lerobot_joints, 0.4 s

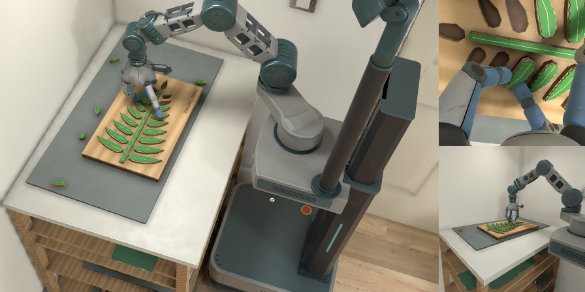R joints 44 -55 40 88 -1 54 -42, 606 -35 52, -4 0 -100, 60 80 -2, 10, tips 0 -14 158, 117 0 144, 0 15 157, -119 0 143. Torso joints 595. Base. Camera 91 1109 1491, 11 -58 -81, -95 -29 8
{"j1.pos": 44.3, "j2.pos": -54.8, "j3.pos": 40.3, "j4.pos": 88.0, "j5.pos": -0.5, "j6.pos": 53.7, "j7.pos": -42.2, "grip.pos": 6, "thumb_x.pos": 0.0, "thumb_y.pos": -13.5, "thumb_z.pos": 157.6, "index_x.pos": 117.4, "index_y.pos": 0.0, "index_z.pos": 144.0, "middle_x.pos": 0.0, "middle_y.pos": 15.2, "middle_z.pos": 156.8, "ring_x.pos": -118.6, "ring_y.pos": 0.0, "ring_z.pos": 143.0, "t1.pos": 594.7, "forward.pos": 0.0, "left.pos": 0.0, "turn_left.pos": 0.0}

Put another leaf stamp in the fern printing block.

{"j1.pos": 44.4, "j2.pos": -54.8, "j3.pos": 40.4, "j4.pos": 88.1, "j5.pos": -0.5, "j6.pos": 53.6, "j7.pos": -42.2, "grip.pos": 6, "thumb_x.pos": 0.0, "thumb_y.pos": -13.7, "thumb_z.pos": 157.7, "index_x.pos": 118.1, "index_y.pos": 0.0, "index_z.pos": 144.1, "middle_x.pos": 0.0, "middle_y.pos": 15.4, "middle_z.pos": 156.9, "ring_x.pos": -119.3, "ring_y.pos": 0.0, "ring_z.pos": 142.8, "t1.pos": 594.7, "forward.pos": 0.0, "left.pos": 0.0, "turn_left.pos": 0.0}
